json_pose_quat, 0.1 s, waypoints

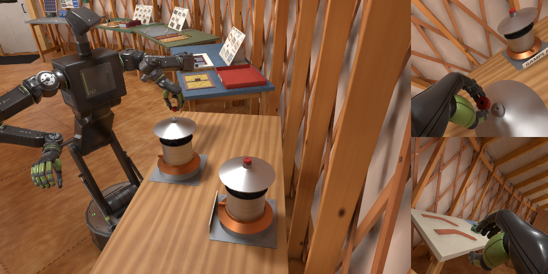R 496 -429 292, 71 -27 -65, 49 -48 73, 42, tips 15 18 124, 21 75 125, 4 75 125, -12 75 122, -28 77 109. L 464 164 353, 5 -1 -100, -85 -53 -4, 20, tips 15 -29 124, 23 -66 126, 6 -63 125, -10 -43 55, -22 -42 50. Base. Camera 1429 -599 943, -60 60 -53, 72 69 -4
{"right": {"position": [0.496, -0.429, 0.292], "rotation": [0.306, 0.814, 0.406, 0.282], "gripper": 0.042, "thumb": [0.015, 0.018, 0.124], "index": [0.021, 0.075, 0.125], "middle": [0.004, 0.075, 0.125], "ring": [-0.012, 0.075, 0.122], "little": [-0.028, 0.077, 0.109]}, "left": {"position": [0.464, 0.164, 0.353], "rotation": [0.006, -0.873, 0.487, -0.025], "gripper": 0.020, "thumb": [0.015, -0.029, 0.124], "index": [0.023, -0.066, 0.126], "middle": [0.006, -0.063, 0.125], "ring": [-0.010, -0.043, 0.055], "little": [-0.022, -0.042, 0.050]}, "base": [0.000, 0.000, 0.000]}

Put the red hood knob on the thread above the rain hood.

{"right": {"position": [0.496, -0.428, 0.292], "rotation": [0.306, 0.813, 0.407, 0.281], "gripper": 0.041, "thumb": [0.015, 0.019, 0.124], "index": [0.021, 0.076, 0.125]}, "left": {"position": [0.461, 0.151, 0.340], "rotation": [0.002, -0.869, 0.494, -0.025], "gripper": 0.006, "thumb": [0.017, -0.049, 0.117], "index": [0.021, -0.052, 0.121], "middle": [0.006, -0.055, 0.121], "ring": [-0.010, -0.044, 0.055]}, "base": [0.001, 0.000, 0.000]}
